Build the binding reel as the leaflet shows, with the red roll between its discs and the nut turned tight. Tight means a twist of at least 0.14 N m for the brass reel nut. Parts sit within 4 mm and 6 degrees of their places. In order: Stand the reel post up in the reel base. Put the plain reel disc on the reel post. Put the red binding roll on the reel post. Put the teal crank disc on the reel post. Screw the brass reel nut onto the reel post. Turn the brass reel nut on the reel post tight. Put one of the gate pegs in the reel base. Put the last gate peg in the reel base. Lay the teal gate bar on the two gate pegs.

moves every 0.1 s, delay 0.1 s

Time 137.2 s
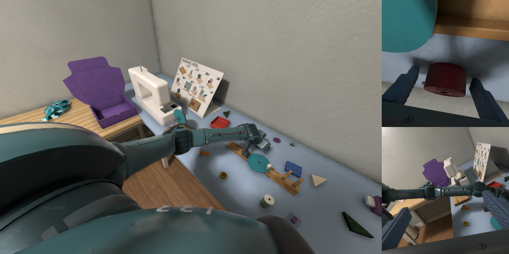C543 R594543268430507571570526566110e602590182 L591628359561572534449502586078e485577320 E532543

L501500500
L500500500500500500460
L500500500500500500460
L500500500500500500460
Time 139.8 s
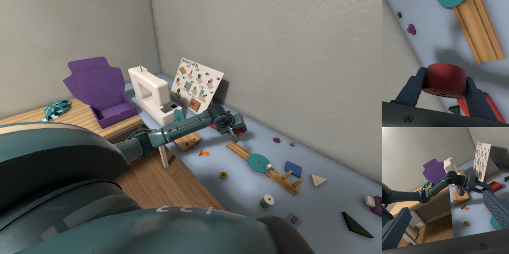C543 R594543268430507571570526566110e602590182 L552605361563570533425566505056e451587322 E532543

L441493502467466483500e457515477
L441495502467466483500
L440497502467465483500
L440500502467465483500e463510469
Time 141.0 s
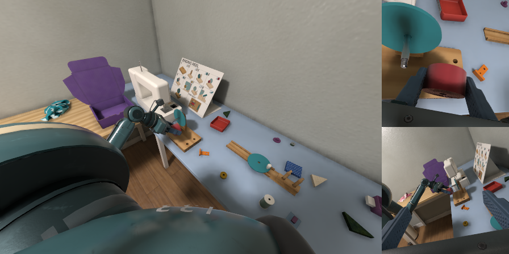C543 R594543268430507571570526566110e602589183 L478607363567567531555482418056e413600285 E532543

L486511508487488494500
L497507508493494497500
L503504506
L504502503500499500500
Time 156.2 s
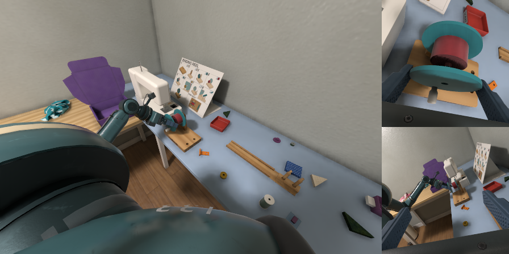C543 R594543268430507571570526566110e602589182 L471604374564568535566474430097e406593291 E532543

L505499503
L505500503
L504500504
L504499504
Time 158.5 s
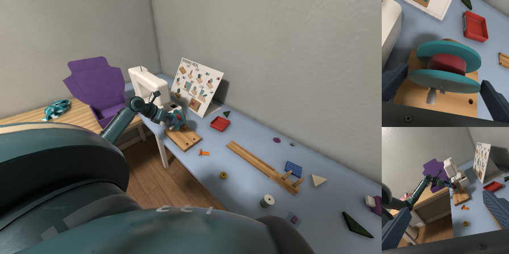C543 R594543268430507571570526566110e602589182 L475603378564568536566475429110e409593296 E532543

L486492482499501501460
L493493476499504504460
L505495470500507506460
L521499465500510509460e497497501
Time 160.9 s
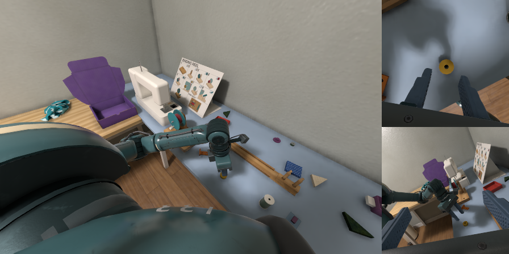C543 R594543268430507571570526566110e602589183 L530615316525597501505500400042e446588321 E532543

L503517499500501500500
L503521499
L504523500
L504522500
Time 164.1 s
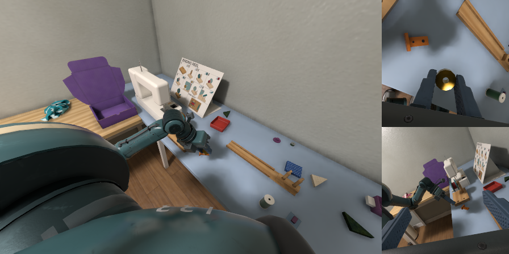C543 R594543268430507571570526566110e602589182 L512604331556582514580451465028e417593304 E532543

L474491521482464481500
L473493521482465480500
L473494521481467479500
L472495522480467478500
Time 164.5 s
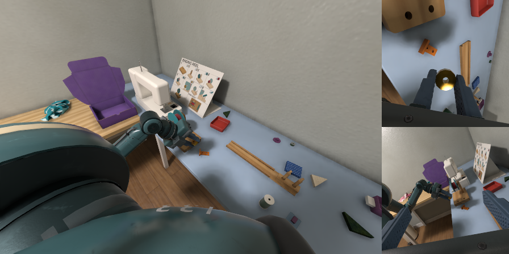C543 R594543268430507571570526566110e602590182 L500601340567569526565428523028e409598286 E532543

L472497521480469477500
L472499521480471476500
L472500521480472475500
L472501521480474473500
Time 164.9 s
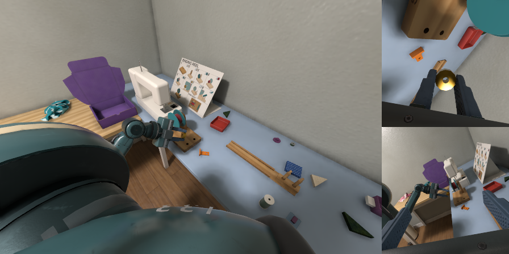C543 R594543268430507571570526566110e602590183 L487599349574554541517427567028e414604269 E532543

L471503521480475472500
L471505521480477471500
L471506522480478470500e528510488
L476507522482481472500
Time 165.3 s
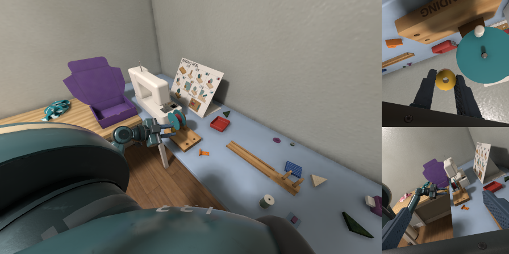C543 R594543268430507571570526566110e602590182 L475601358575537555462455581028e423609259 E532543

L483508521485484476500
L491508518490489483500
L498506515494493490500
L503504510497496495500
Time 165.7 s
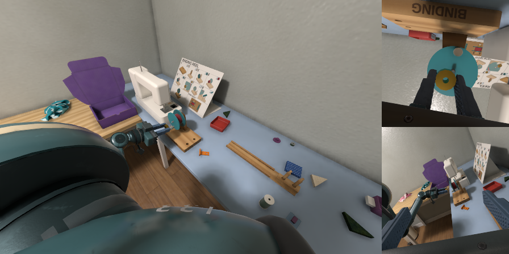C543 R594543268430507571570526566110e602590182 L466604366572523566434492575028e433612258 E532543

L505502506
L503501503
hold
L500500500
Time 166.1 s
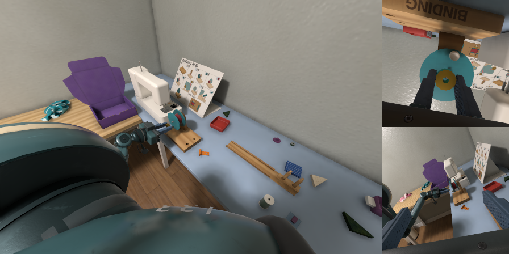C543 R594543268430507571570526566110e602590182 L468605369570522568431497572028e435612260 E532543

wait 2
L501499502499500499500
L502498504
L503498505499501499500
L503499505499501499500
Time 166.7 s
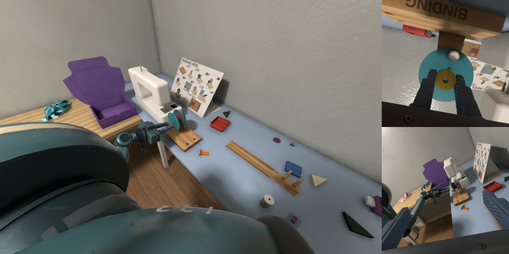C543 R594543268430507571570526566110e602590182 L468605370571522568431498572028e436612261 E532543

L503499505498500499500
L503498504498500499500
L503498504499500498500
L503499504
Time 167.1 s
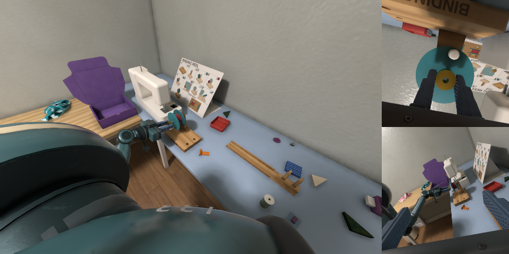C543 R594543268430507571570526566110e602590182 L469605372571522567432501573028e436613264 E532543

L504499504
L504499504
L504500504
L500501500
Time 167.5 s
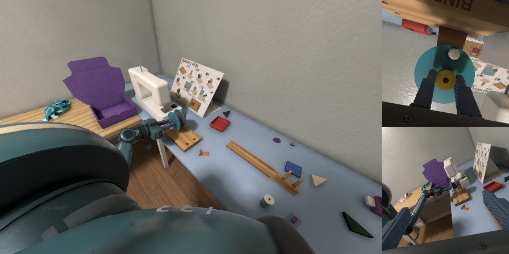C543 R594543268430507571570526566110e602590183 L471604374572521567432502573028e436613266 E532543

hold
hold
hold
hold
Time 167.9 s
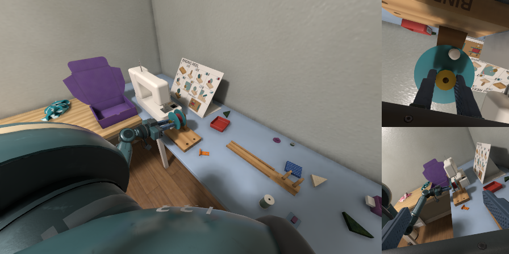C543 R594543268430507571570526566110e602590183 L471604374572521567431502573028e436613266 E532543

hold
L499501499
L498502497
L495503494
L492503491500501500500
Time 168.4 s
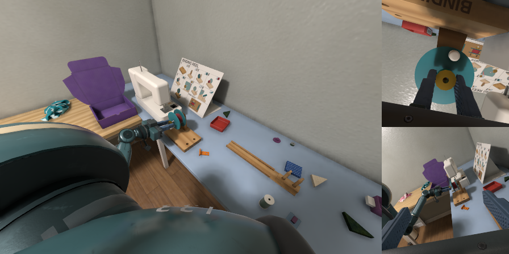C543 R594543268430507571570526566110e602590182 L470605373572521566432502573028e436613265 E532543

L492504491
L494505493
L497503496
hold
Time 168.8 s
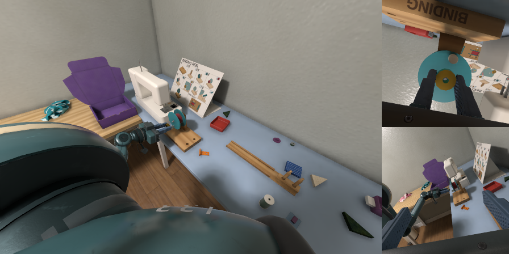C543 R594543268430507571570526566110e602590182 L467606370572521566432502574028e435612261 E532543

L500500500
hold
L500500501499500500500
L501498502
L502496504499500501500
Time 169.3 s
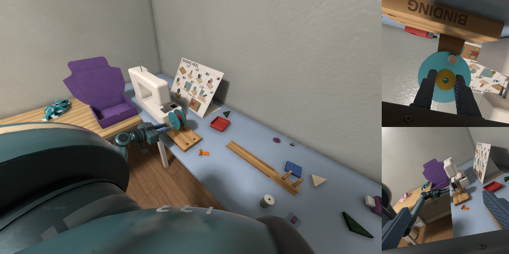C543 R594543268430507571570526566110e602590182 L467606370572522566432503574028e435612261 E532543

L504494506499499502500
L506493508
L505495507
L504498504
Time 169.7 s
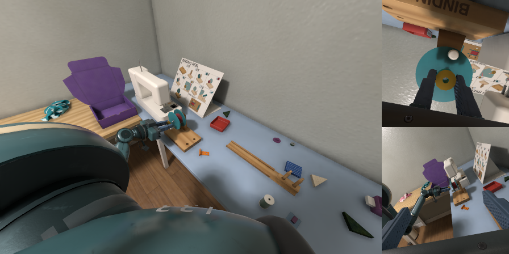C543 R594543268430507571570526566110e602590182 L469604373571524566432503573028e434612264 E532543

L502500502
hold
L500500500
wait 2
L502500501
L504499503499500501500
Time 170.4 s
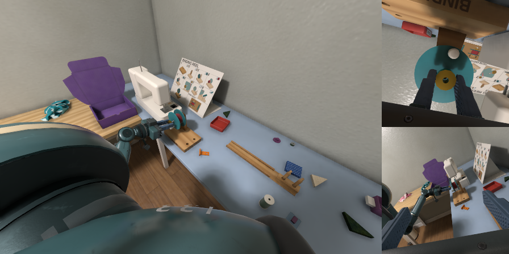C543 R594543268430507571570526566110e602590182 L470604373571524566432502573028e435612265 E532543

L505499504
L505499504
L504500503
hold
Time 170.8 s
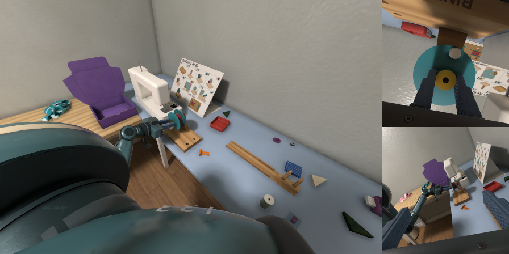C543 R594543268430507571570526566110e602590182 L472604375571525566431503573028e435612267 E532543

L500500500
hold
hold
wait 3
L501500500514500511500
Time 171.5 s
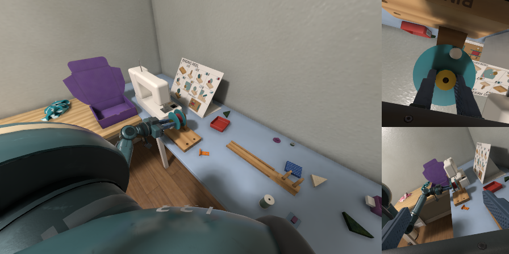C543 R594543268430507571570526566110e602590182 L472604375571525566431503573028e435612267 E532543

L501500500527501522500
L501500500532501527500
L501500501532501528500
L501500501532501528500
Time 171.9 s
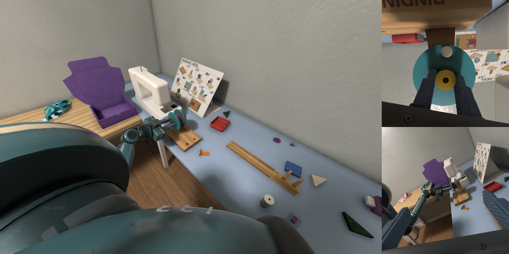C543 R594543268430507571570526566110e602590182 L472604375565522573436463568028e435612263 E532543

L501500501532500528500
L500500500532500528500
L500500500532500527500
L500500500529500524500e477493497
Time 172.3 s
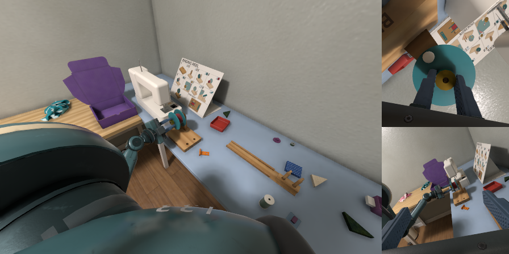C543 R594543268430507571570526566110e602590182 L472603375557511581464415538028e432611257 E532543

L500500500526500522500
L500500501525500522500e510503498
L500500501526500523500e539510495
L501500500525499522510
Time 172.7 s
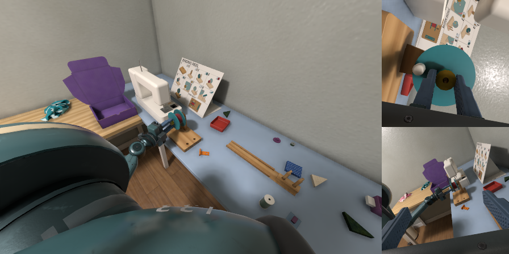C543 R594543268430507571570526566110e602590182 L472603375555498583496400500028e428610256 E532543

L501499500516499513508
L500500500
L499500500501500501500
hold
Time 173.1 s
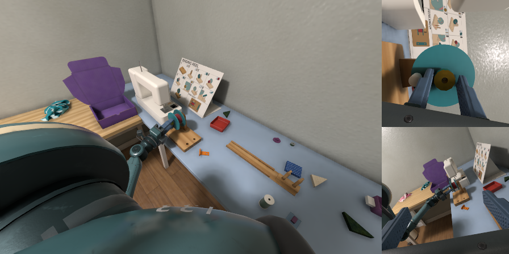C543 R594543268430507571570526566110e602590182 L472603375556489582516404476036e439613255 E532543

L500500500
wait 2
L500501500489501490500e482497500
L499501500478501480500
L499501499473501477500
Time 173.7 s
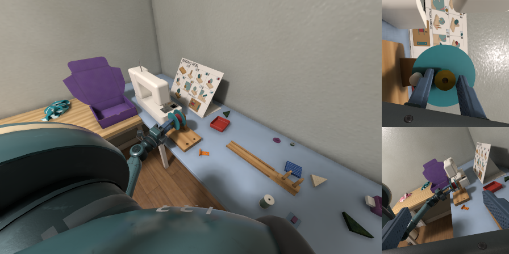C543 R594543268430507571570526566110e602590182 L471603375556490582515404478036e436612255 E532543

L499501499474501477500
L500501500474501477500
L501500500474501476500
L500500500470501472500
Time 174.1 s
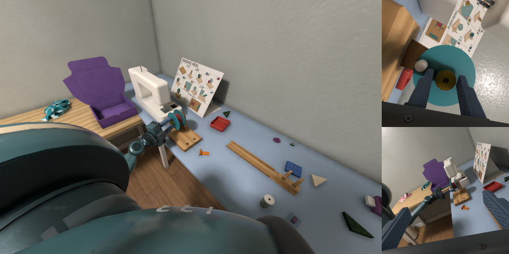C543 R594543268430507571570526566110e602590183 L471604375556504583477405520036e423608257 E532543

L500500500464501467500
L500500500459502464500
L501501500458502462500
L501501500457501461500
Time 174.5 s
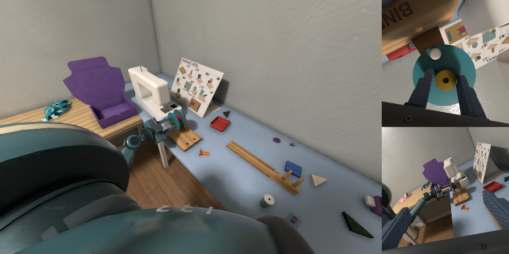C543 R594543268430507571570526566110e602590183 L471604375561515577446437555036e426610261 E532543

L501500499457501462500
L500499499458502463500
L500500500459502463500
L500500500458501462500
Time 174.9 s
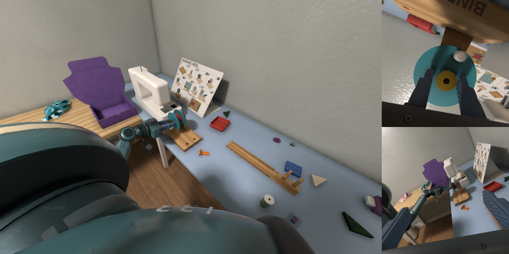C543 R594543268430507571570526566110e602590182 L472604375576520562435527571036e427610268 E532543

L500499500458501463500
L500499500469501473500
L500500500486501487500
hold
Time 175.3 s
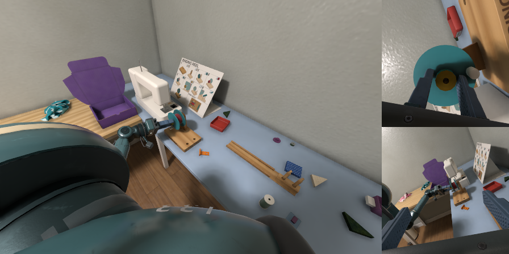C543 R594543268430507571570526566110e602590182 L472604375585510551466586539036e428610273 E532543

hold
hold
L500500501
L500500501500500500464
hold
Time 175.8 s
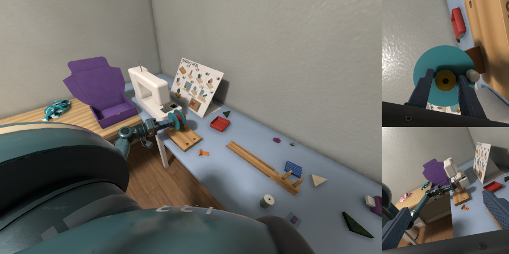C543 R594543268430507571570526566110e602590182 L472604375586509550469588537036e429610273 E532543

hold
hold
L500500500503499503500
L500499501517499516500
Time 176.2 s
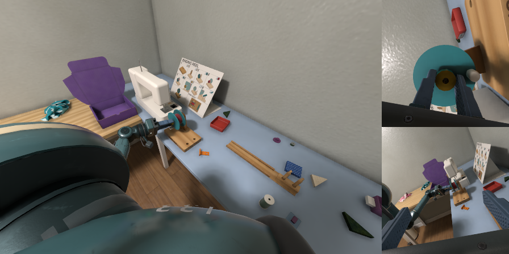C543 R594543268430507571570526566110e602590183 L472604375586509550469588537029e429610273 E532543

L501499501533499530500
L500499501541498536500
L500500500542498536500
L500500500542498537500
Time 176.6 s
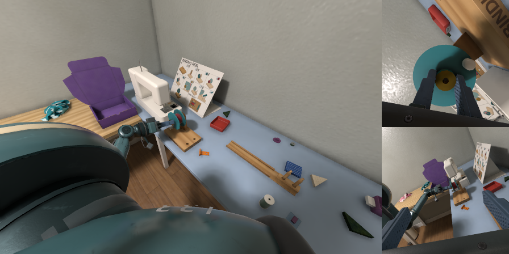C543 R594543268430507571570526566110e602590182 L472604375581517556446559560029e427610270 E532543

L500499501541499537500
L500499501542499537500
L500499500543499537500
L500500500543498537500
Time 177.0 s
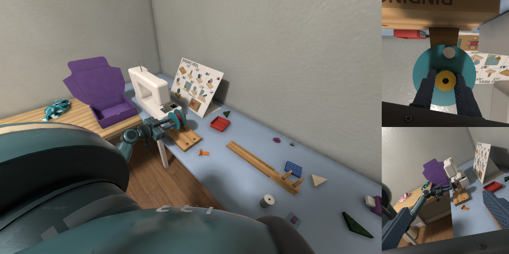C543 R594543268430507571570526566110e602590182 L472604375567520572435470569029e427610263 E532543

L500499500541498536500e486494488
L500500500533498530500e476490495
L499500500526499524500
L499500500523499521500e489495500
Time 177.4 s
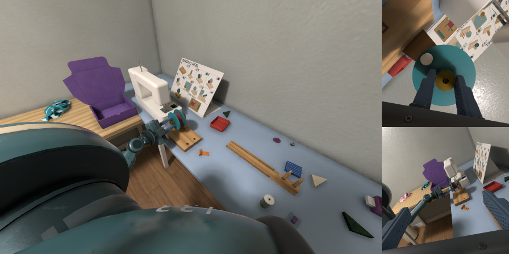C543 R594543268430507571570526566110e602590182 L472603375557507582466412532029e421608258 E532543

L500500501523499521500e517507494
L500500501524499522500
L501499501526499523500e549516491
L501499500525499521510e555514494
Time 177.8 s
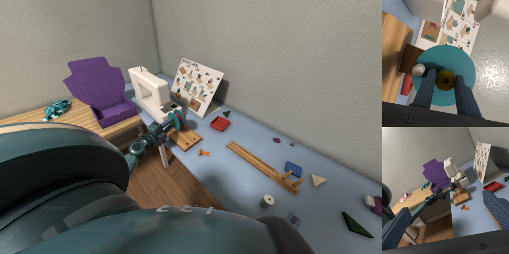C543 R594543268430507571570526566110e602590183 L472603375556497583496400499029e425609257 E532543

L501499500516499513507
L501500500506499505500
hold
L500500500498500499500
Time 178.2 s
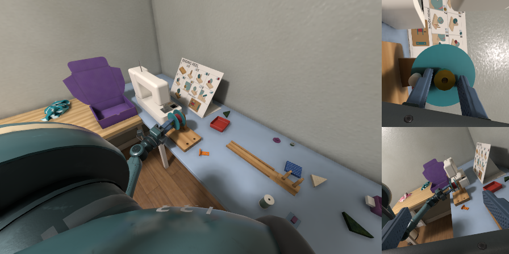C543 R594543268430507571570526566110e602590182 L472603375556489582517404476039e439613255 E532543

L500500500488500490500e482497500
L499501500479501481500
L499501499474501476500
L499501499474501476500e464489506
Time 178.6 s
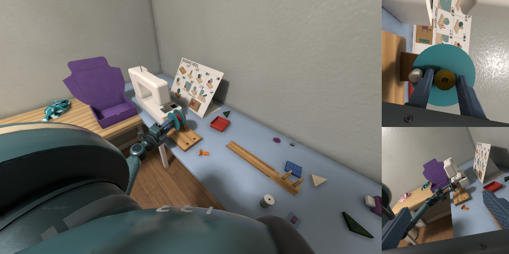C543 R594543268430507571570526566110e602590183 L472603375555494583502400492036e433611255 E532543

L500500499474501477500
L500500500474502477500
L500500500470502473500
L500500500463501467500
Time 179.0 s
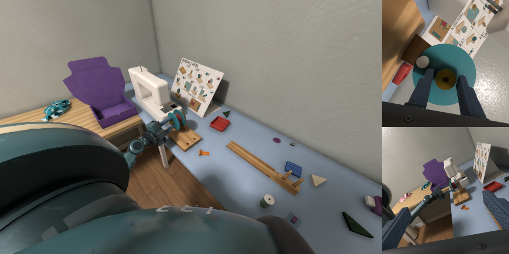C543 R594543268430507571570526566110e602590182 L472603375557505582473407524036e422608258 E532543

L500500500459501463500
L500500500458502462500
L501500500458502462500
L501500500458501463500
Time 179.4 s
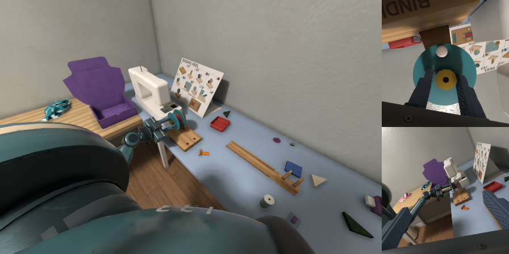C543 R594543268430507571570526566110e602590183 L471604375566519572436465568036e426610263 E532543

L500501500458501463500
L500500500458502462500
L500500500458502462500
L500499500458502463500
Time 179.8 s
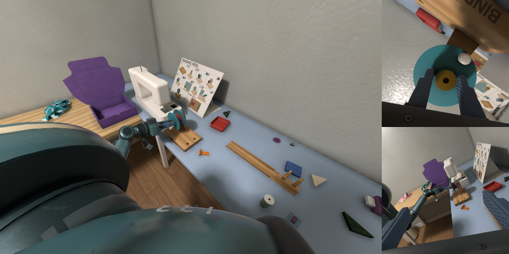C543 R594543268430507571570526566110e602590182 L472604375579518558441547566036e427610270 E532543

L500500500469501473500
L500500500485500487500
L500500500
hold
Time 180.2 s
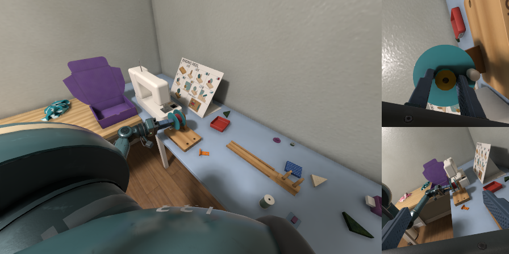C543 R594543268430507571570526566110e602590182 L472604375586509551469588537036e428610273 E532543

hold
hold
L500501500501500500464
hold
L500500500500500500500
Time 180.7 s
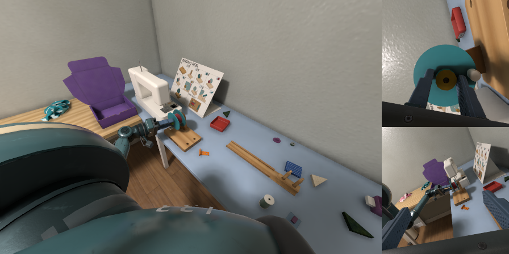C543 R594543268430507571570526566110e602590182 L472604375586509551469588537032e428610273 E532543

hold
hold
L500500500511499510500
L500500501527499525500
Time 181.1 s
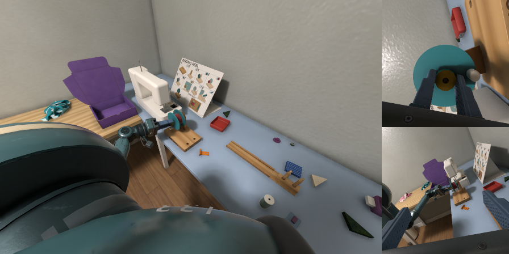C543 R594543268430507571570526566110e602590182 L472604375586509551468586538029e428610273 E532543

L501500501538499534500
L500500501542498537500
L500500501542498536500
L500499501542499537500
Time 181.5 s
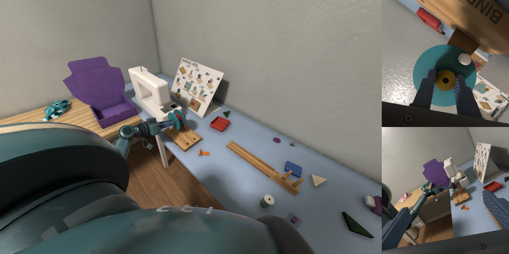C543 R594543268430507571570526566110e602590183 L472604375576520562435529570029e426610269 E532543

L500500500542499537500
L500499500542498537500
L500499500543498537500
L500499501542499537500
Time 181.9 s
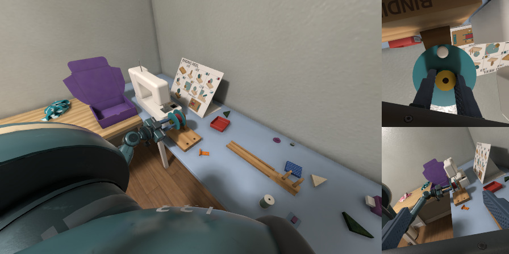C543 R594543268430507571570526566110e602590182 L472604375563517576440448561029e426610262 E532543

L500499501536499532500e483493493
L500499500529499526500
L500500500525499522500
L500499501523499521500
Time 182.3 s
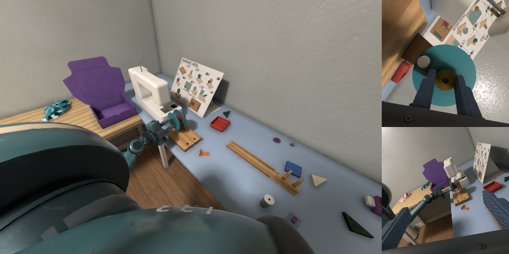C543 R594543268430507571570526566110e602590182 L472604375557505582474406524029e421608258 E532543

L500499501524499521500e525510493
L501499501525499522500e551517490
L501499501526499523510e561516493
L501499500520499517507
